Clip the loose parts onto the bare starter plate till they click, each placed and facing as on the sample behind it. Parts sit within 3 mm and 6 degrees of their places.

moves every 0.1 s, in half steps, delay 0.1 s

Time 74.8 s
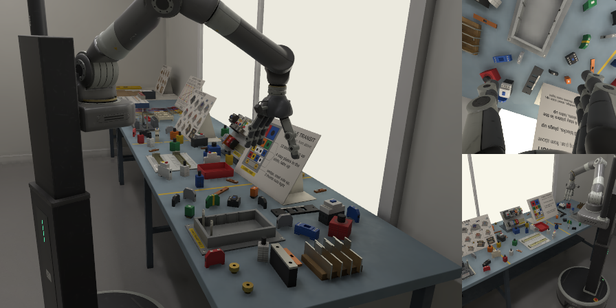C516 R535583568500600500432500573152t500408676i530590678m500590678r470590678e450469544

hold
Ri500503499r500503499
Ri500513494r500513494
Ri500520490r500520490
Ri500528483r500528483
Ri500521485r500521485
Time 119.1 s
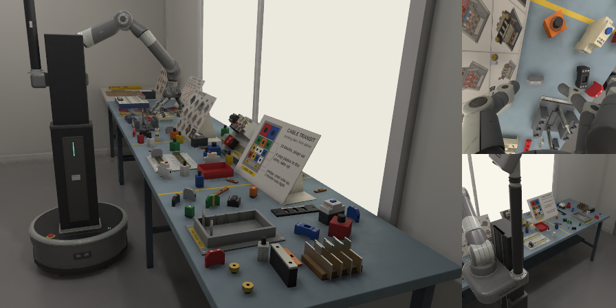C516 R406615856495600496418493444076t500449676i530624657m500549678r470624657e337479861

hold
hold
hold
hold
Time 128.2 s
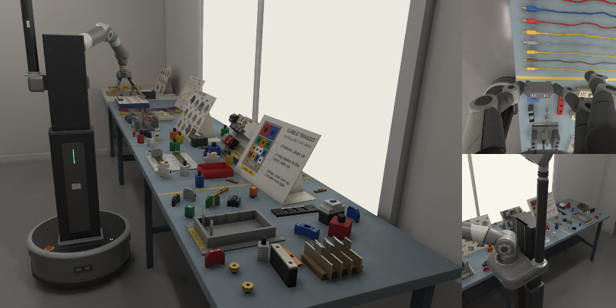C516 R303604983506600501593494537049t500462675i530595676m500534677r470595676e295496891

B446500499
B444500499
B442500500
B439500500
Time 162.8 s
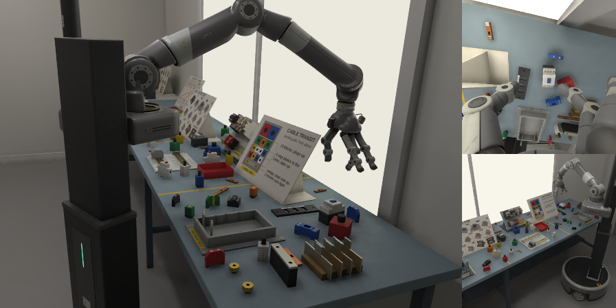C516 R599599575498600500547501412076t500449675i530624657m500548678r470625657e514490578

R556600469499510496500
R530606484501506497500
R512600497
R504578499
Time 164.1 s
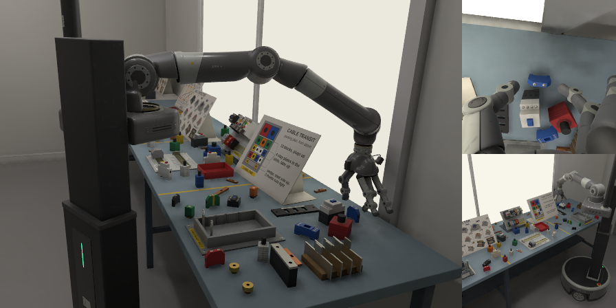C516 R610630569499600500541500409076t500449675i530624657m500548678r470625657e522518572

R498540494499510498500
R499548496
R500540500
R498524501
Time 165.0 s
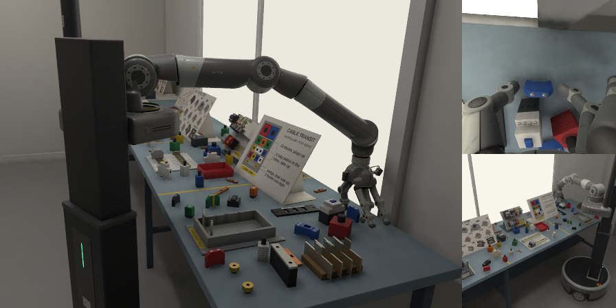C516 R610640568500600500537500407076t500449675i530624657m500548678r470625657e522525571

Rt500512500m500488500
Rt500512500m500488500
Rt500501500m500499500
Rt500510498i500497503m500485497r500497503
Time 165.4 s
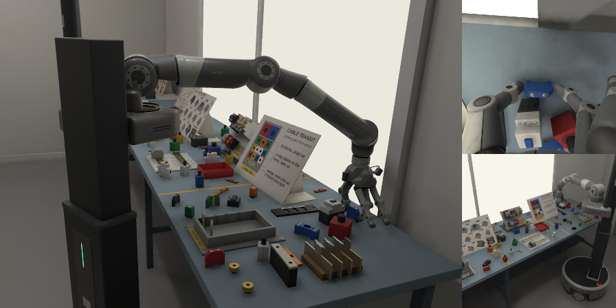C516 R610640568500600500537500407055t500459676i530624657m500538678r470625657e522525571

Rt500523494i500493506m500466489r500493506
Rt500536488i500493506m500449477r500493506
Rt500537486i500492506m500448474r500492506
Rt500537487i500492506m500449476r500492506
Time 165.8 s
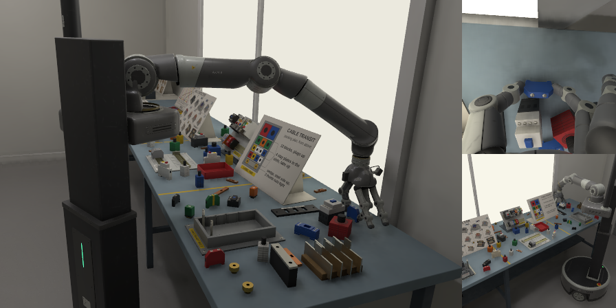C516 R610640568500600500537500407049t500462675i530617663m500534677r470617663e522525571

Rt500534488i500492506m500452478r500492506
Rt500532489i500492505m500454480r500492505
Rt500530490i500492505m500455481r500492505
Rt500529491i500492505m500456483r500492505
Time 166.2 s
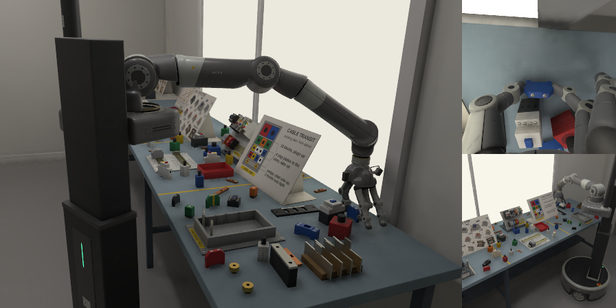C516 R610640568500600500537500407049t500462675i530606671m500535677r470606671e522525571

R500488500i500492505m500457483r500492505
R500470500i500493504m500458483
R500442500t500528492i500496502m500458484
R499414498
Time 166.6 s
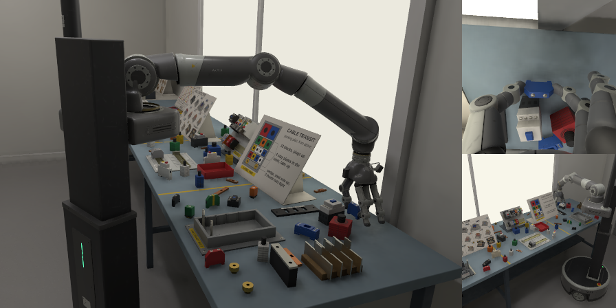C516 R610634568500600500537500407049t500463675i530599675m500535677r470600675e522519572

R500394500
R500384500t500527492i500498500m500459484
R486386507m500460485
R460398520499494503500i500497501
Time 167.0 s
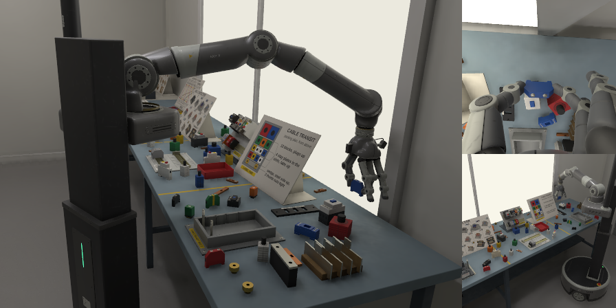C516 R609609569501600500537500407049t500463675i530596675m500535677r470599675e518500574

R432428535499490503500
R409468548499488503500t500526492
R397492555498484501500
R394500558500482500500
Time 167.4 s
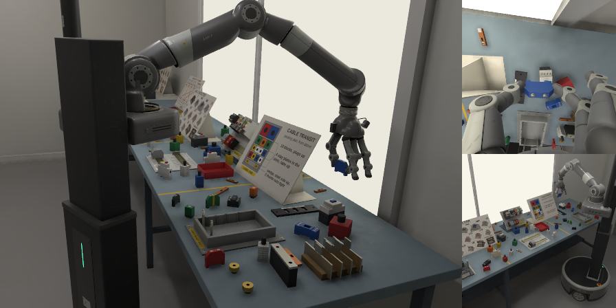C516 R590600578501600500546499411049t500463675i530595676m500535677r470599675e506478582

R393498556501482502500
R392498554499482503500
R393500556499480503500
R391500557499480503500e444450514
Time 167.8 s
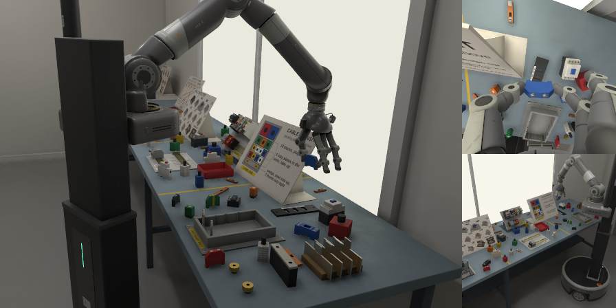C516 R566600591501600500559500419049t500463675i530595676m500535677r470599675e493464588

R391500557498478501500
R392500554498476501500
R393500556499476503500
R393500556499476503500
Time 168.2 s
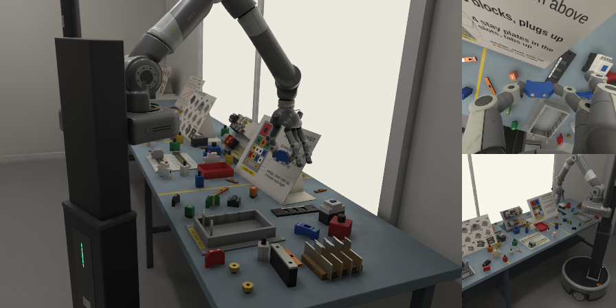C516 R542599603501600500572499431049t500463675i530595676m500535677r470599675e480454591

R395500555501476502500
R393498556501476502500
R393498556498476501500
R393500556498474501500
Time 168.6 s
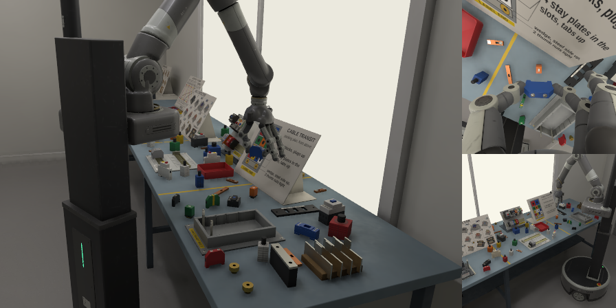C516 R518599615501600499584499446049t500463675i530595676m500535677r470599675e467448595

R393500556501474502500
R394500553501474502500
R394500558501474502500
R396500564500474500500
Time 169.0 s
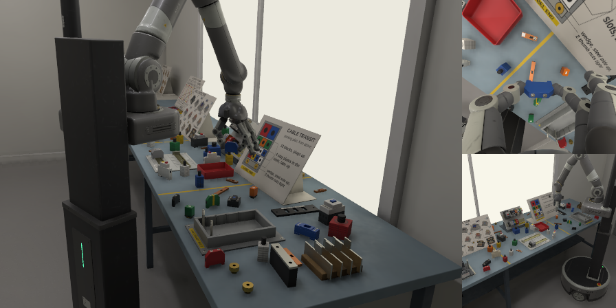C516 R494599628501600500593499464049t500463675i530595676m500535677r470599675e455445598

R402498569500474500500
R410498578499474503500
R418500585499474503500
R418502590501474502500
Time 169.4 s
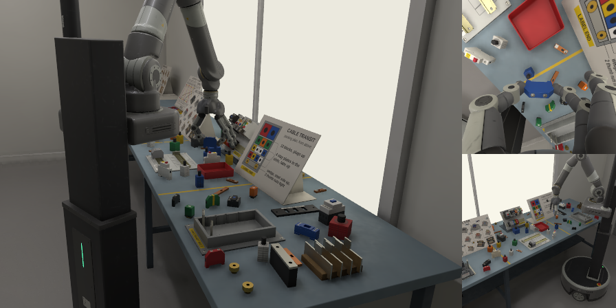C516 R474599645501600499599499484049t500463675i530595676m500535677r470599675e444445604

R419500591500474500500
R418498590500476500500
R421498590503476501500
R420500589501478502500
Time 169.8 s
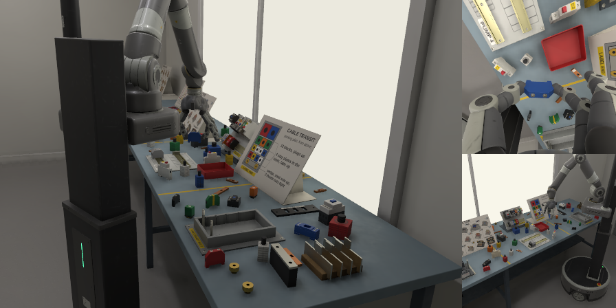C516 R456599666501600500600499503049t500463675i530595676m500535677r470599675e435449612

R420500589501478502500
R419500591503478501500
R421498590502480499500e473532538
R420498589500482500500e471536539
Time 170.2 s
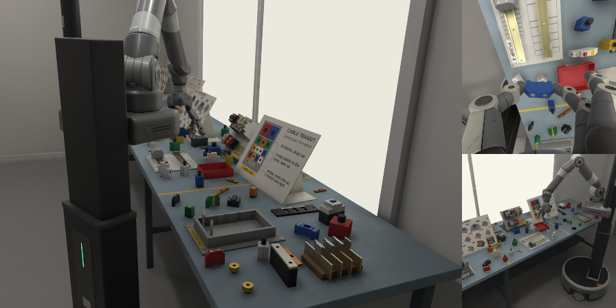C516 R437599686501600500598499519049t500463675i530595676m500535677r470599675e428456621

R420500589501482502500e468542541
R418500590501484502500e467546540
R423510586503486501500e469554543
R432534581503486501500
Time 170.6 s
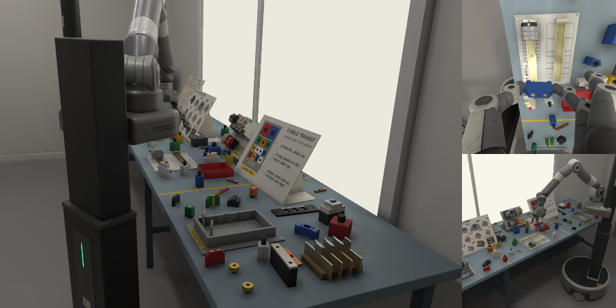C516 R418601708501600500594499533049t500463675i530595676m500535677r470599675e420467630

R447564565502488499500
R471596542
R487610523
R497606514
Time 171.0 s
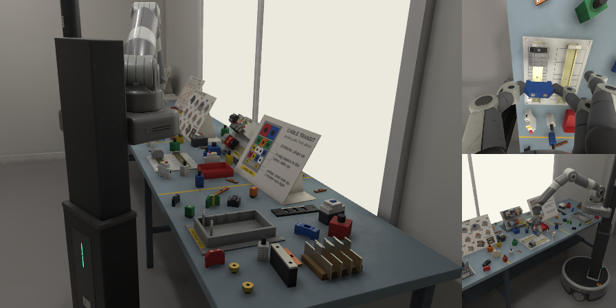C516 R411619716502600499593499537049t500463675i530595676m500535677r470599675e416486642

R500588510
R500564507
R499538503
R503514501501500502500
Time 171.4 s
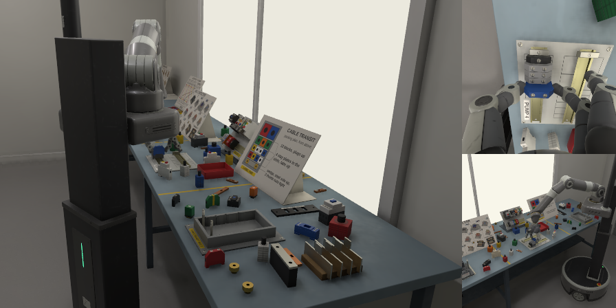C516 R411634718501600500593499537049t500463675i530595676m500535677r470599675e415497646

R502502499501500502500
hold
hold
hold
R499504498
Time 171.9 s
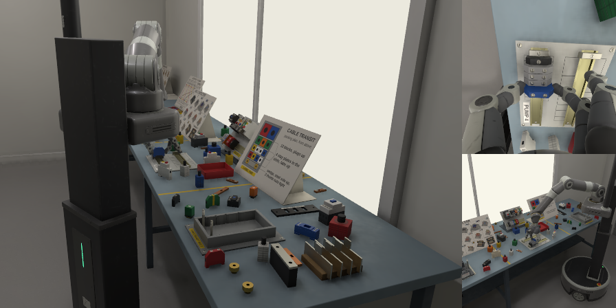C516 R411634718501600500593499537049t500463675i530595676m500535677r470599675e416497646

R497510495
R496512498500498500500
R498510501
R501510502
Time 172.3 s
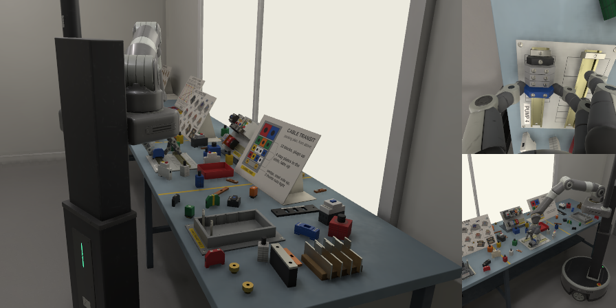C516 R410636718501600500593499537049t500463675i530595676m500535677r470599675e415499647

R500510500
R500510500
R500512500
R500516500
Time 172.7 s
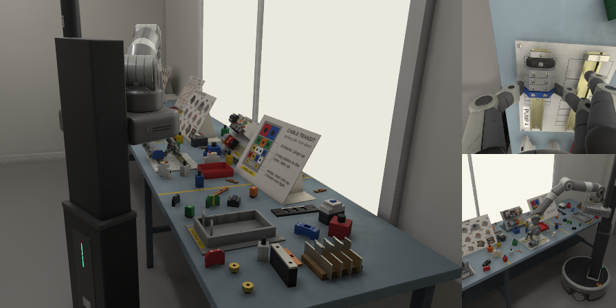C516 R410638718501600500593499537049t500463675i530595676m500535677r470599675e415501647

R502522499
R502526499
R502530499
R502530499t500527492m500459485
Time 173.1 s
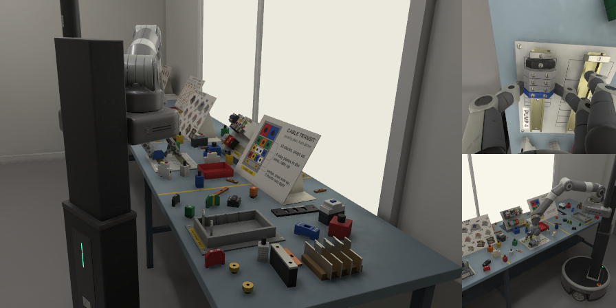C516 R410639718500600501593499537049t500463675i530595676m500535677r470599675e415502647

Rt500528492m500458484
Rt500529491m500457483
hold
R499526498499500498500
R500518500t500530491m500456483
R500506500
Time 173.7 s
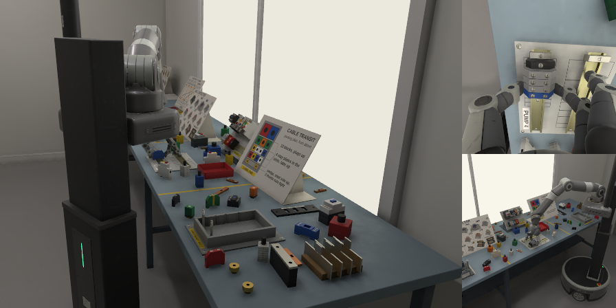C516 R410639718501600501593499537049t500463675i530595676m500535677r470599675e415501647

R502500499m500456482
R500494500
R500494500
R500494500
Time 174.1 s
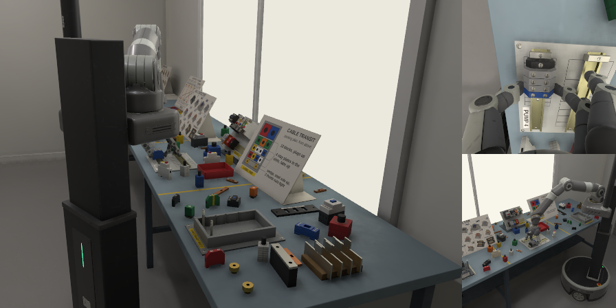C516 R410638718501600500593499537049t500463675i530595676m500535677r470599675e415501647

Rt500529491m500457483
hold
Rt500522494m500468489
R500496500t500507499m500488498
R500498500t500499500m500501500
R500500500t500498500m500502500
Rt500497500m500503500
Rt500496500m500503500
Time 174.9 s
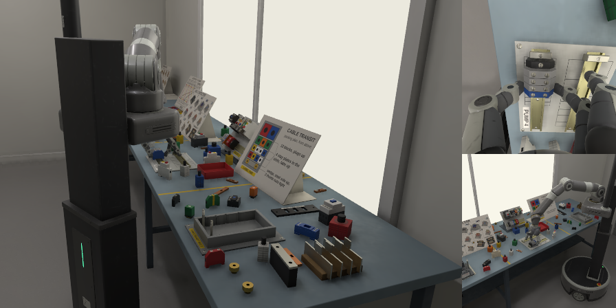C516 R410638719501600501593499537055t500460675i530595676m500538678r470599675e415501647

Rt500492500i500514492m500507500r500512492
Rt500494500i500517491r500518488
Ri500517490r500519487
R501498497t500497500i500515490m500504500r500514490
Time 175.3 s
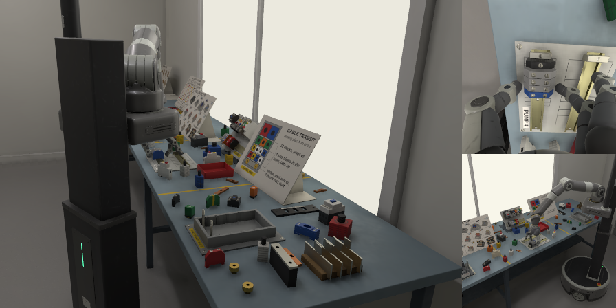C516 R410638719501600501593499537067t500454675i530610668m500544678r470615665e415501647

R501480497t500495500i500513490m500505500r500508493
R502456499i500510492r500505496
R509430492r500502498
R520414476r500505496
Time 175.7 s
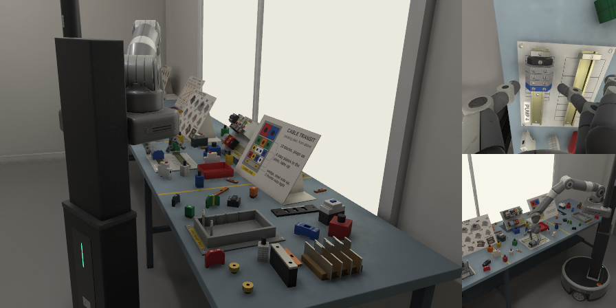C516 R410629718501600501593499537075t500450675i530623658m500548678r470622660e415493644

R543422453497498499500
R564444430496498498500r500502498
R576472417496498498500
R580492411496498498500
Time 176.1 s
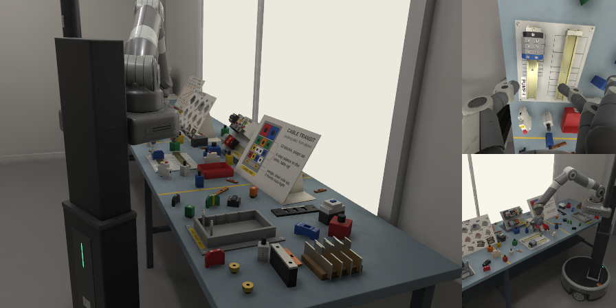C516 R423616704502600500592498539076t500449675i530624657m500549678r470625657e421475636

R582500410495498496500
R582500410495498496500
R581500409495498496500
R581500409495498496500
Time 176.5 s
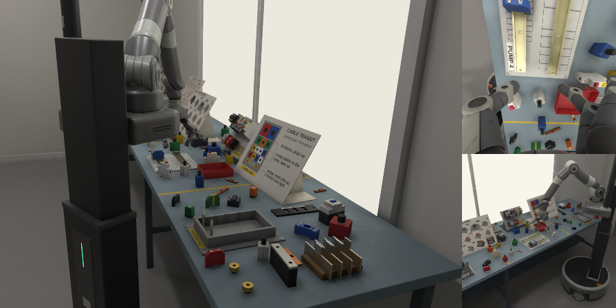C516 R444616681505600497591497541076t500449675i530624657m500549678r470624657e430466630

R582500410495498496500
R583500412495498496500
R581500413495496496500
R580500411495496496500
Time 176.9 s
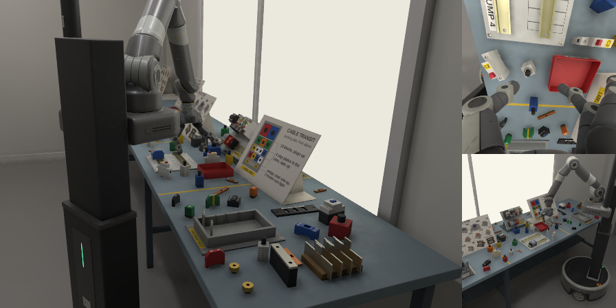C516 R460616664507600495590496543076t500449675i530624657m500549678r470624657e439460624

R583500412495498496500e550484473
R584500414495498496500
R585500415495496496500
R584500414495496496500
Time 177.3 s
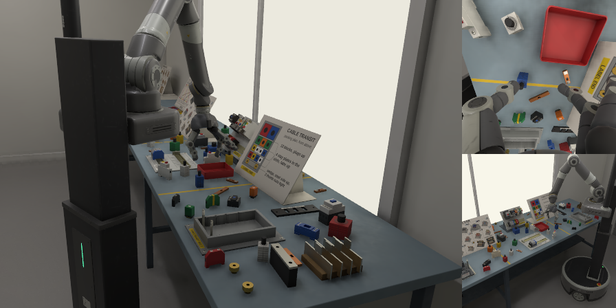C516 R479616644510599492589495545076t500449675i530624657m500549678r470624657e450457618

R585500415495498496500
R588500416494498495500
R585500415494496495500
R581500413497496495500
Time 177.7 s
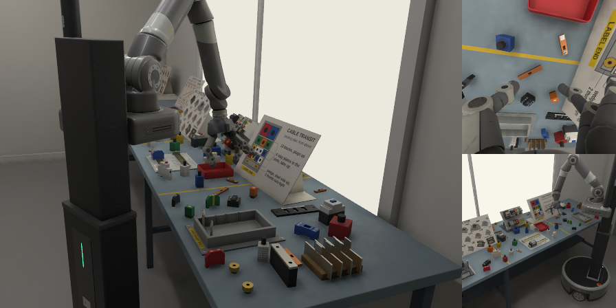C516 R498616625513598489588494548076t500449675i530624657m500549678r470624657e460456612

R578500408497496495500
R574500403495496493500
R564500398495498493500
R557498396497498495500
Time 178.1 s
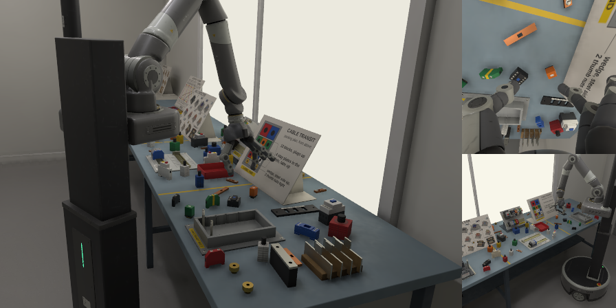C516 R514617603517598487586492550076t500449675i530624657m500549678r470624657e470456605

R549498391495496496500
R543500389494496495500
R536500386495498493500
R528500384497498495500
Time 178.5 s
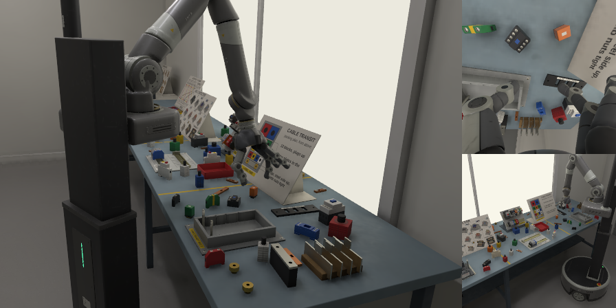C516 R525616575521596484584490553076t500449675i530624657m500549678r470624657e478456597

R523500380497498495500
R517500379497498495500
R511498381495496496500
R505498380495496496500
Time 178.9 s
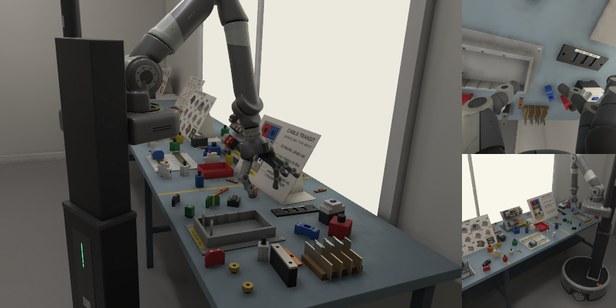C516 R528616552524595483583489555076t500449675i530624657m500549678r470624657e486457587

R501500378497498495500e536516461
R497500379497498495500e538518457
R489500381e538518450
R486500381498500497500e535518442
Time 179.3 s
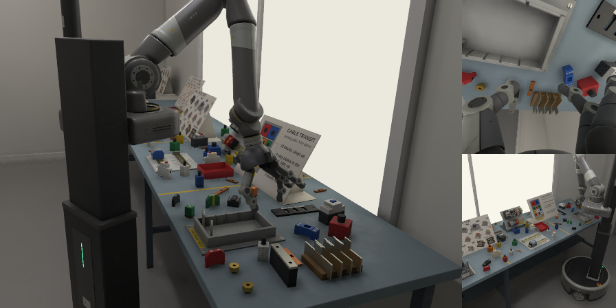C516 R527616525527594481581488557076t500449675i530624657m500549678r470624657e495461576

R484500380497498495500e533520434
R484498380e529518429
R485498389496498498500e525516430
R485500404e518514434
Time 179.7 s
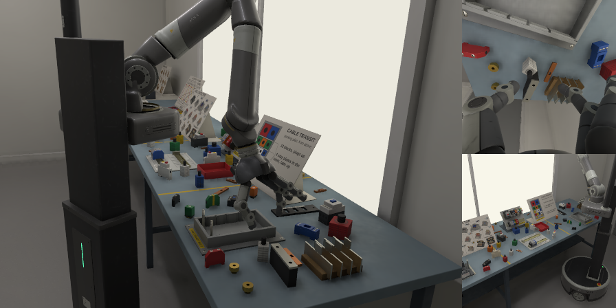C516 R524616498530593480580487559076t500449675i530624657m500549678r470624657e501465559

R488500429e511512452
R493498454
R499498477499500498500
hold
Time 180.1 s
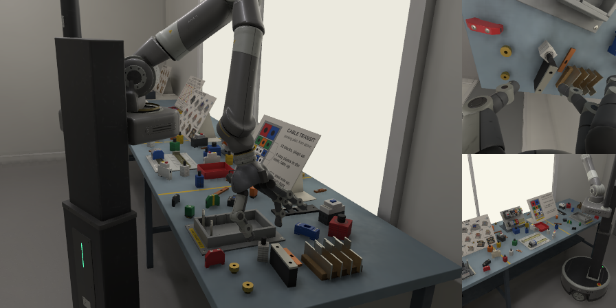C516 R522616487530593480580487559076t500449675i530624657m500549678r470624657e503466551

hold
hold
hold
B498500504
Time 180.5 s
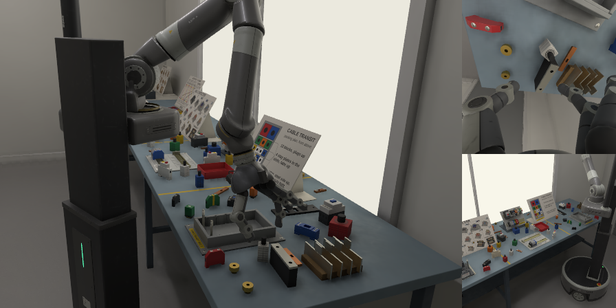C516 R522616487530593480580487559076t500449675i530624657m500549678r470624657e503467551

B494500512
B489500522
R498498501 B485500531
B482499539
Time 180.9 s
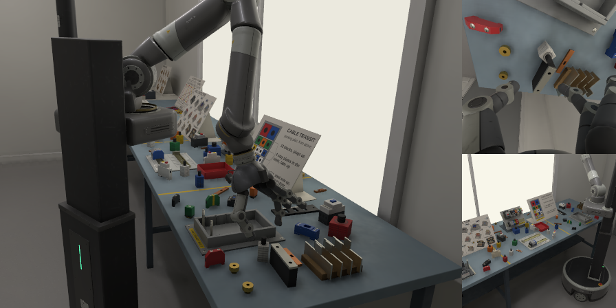C516 R523616490532593481576487564076t500449675i530624657m500549678r470624657e499467553

B478499547
R501500502 B474499552
B471498558
B469498565
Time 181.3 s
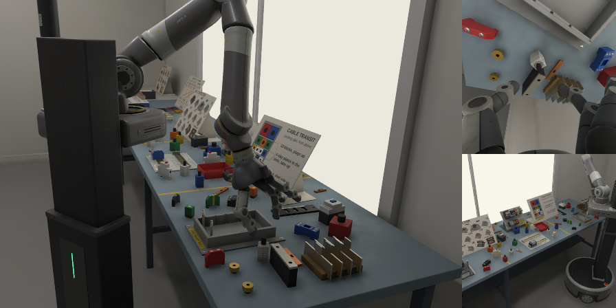C516 R523616499534593487565487575076t500449675i530624657m500549678r470624657e490466558

B467498569
R500500500 B465498572
B463497576
B461497579
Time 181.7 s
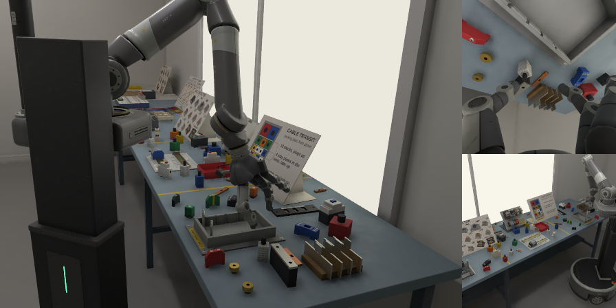C516 R521616512536593495546487588076t500449675i530624657m500549678r470624657e475466561

B461497579
B462497579
B462497578
B463497576
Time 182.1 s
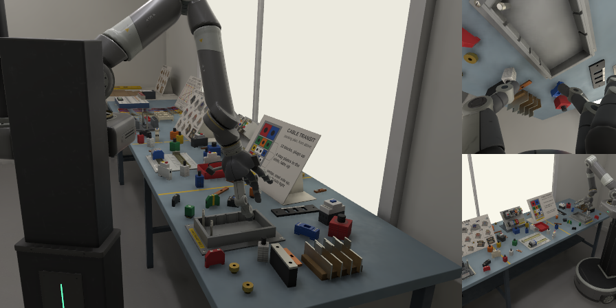C516 R515616525536593504523487596076t500449675i530624657m500549678r470624657e459466561

B464497574
B466497570
B468498564
B471498558
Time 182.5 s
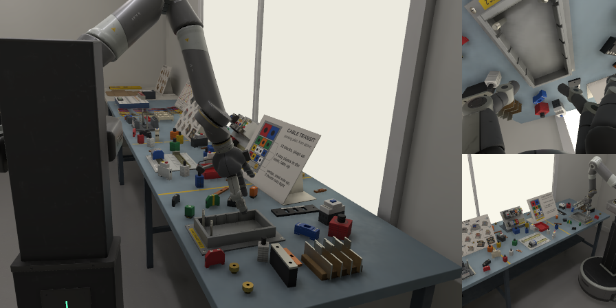C516 R508616534535593512501487599076t500449675i530624657m500549678r470624657e445466558

B474498553
B477498547
R500500500 B481499538
B485499530
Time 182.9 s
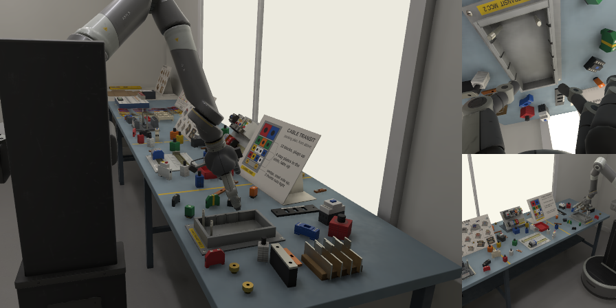C516 R502616539533593517486487598076t500449675i530624657m500549678r470624657e436466553

B489499524
R500500500 B493499516
B497499508
B504499503
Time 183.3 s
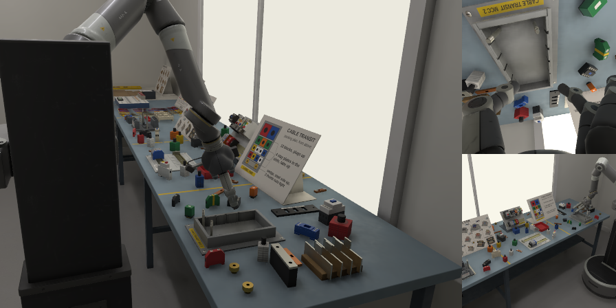C516 R500616541532593518482487597076t500449675i530624657m500549678r470624657e434467551

B513499502
B523499503
B532499506
B540500507
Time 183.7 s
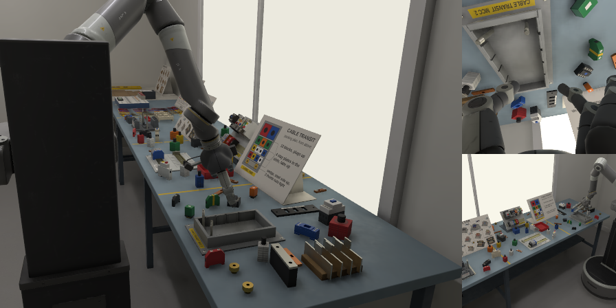C516 R497616548532593518482487598076t500449675i530624657m500549678r470624657e431466560

B547500507
B554500505
B559500505
R500500500 B563501505
